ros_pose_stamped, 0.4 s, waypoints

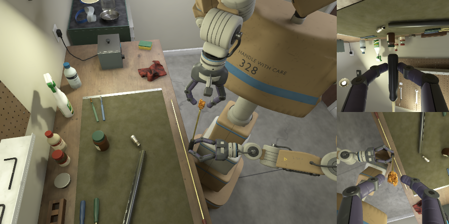R 369 -122 462, 1 3 -100, 35 -94 -2, 30, tips 0 -24 146, 0 23 147. L 371 -106 165, 41 -88 -25, 91 42 0, 13, tips 0 15 145, 0 -14 146. Camera 744 -20 918, -51 -29 -81, -55 83 5
right_pose: {position: {x: 0.3689, y: -0.1218, z: 0.4622}, orientation: {x: -0.984, y: -0.177, z: -0.009, w: 0.013}}
right_gripper: {position: 0.0298}
right_thumb: {thumb_x: 0.0000, thumb_y: -0.0238, thumb_z: 0.1459}
right_index: {index_x: 0.0000, index_y: 0.0226, index_z: 0.1466}
left_pose: {position: {x: 0.3714, y: -0.1056, z: 0.1650}, orientation: {x: 0.427, y: 0.667, z: -0.328, w: 0.515}}
left_gripper: {position: 0.0132}
left_thumb: {thumb_x: 0.0000, thumb_y: 0.0155, thumb_z: 0.1448}
left_index: {index_x: 0.0000, index_y: -0.0143, index_z: 0.1461}

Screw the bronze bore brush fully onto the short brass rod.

right_pose: {position: {x: 0.3690, y: -0.1223, z: 0.4618}, orientation: {x: -0.852, y: -0.523, z: -0.013, w: 0.009}}
right_gripper: {position: 0.0301}
right_thumb: {thumb_x: 0.0000, thumb_y: -0.0235, thumb_z: 0.1459}
left_pose: {position: {x: 0.3718, y: -0.1057, z: 0.1652}, orientation: {x: 0.427, y: 0.667, z: -0.328, w: 0.515}}
left_gripper: {position: 0.0004}
left_thumb: {thumb_x: 0.0000, thumb_y: -0.0102, thumb_z: 0.1310}
left_index: {index_x: 0.0000, index_y: 0.0256, index_z: 0.1218}
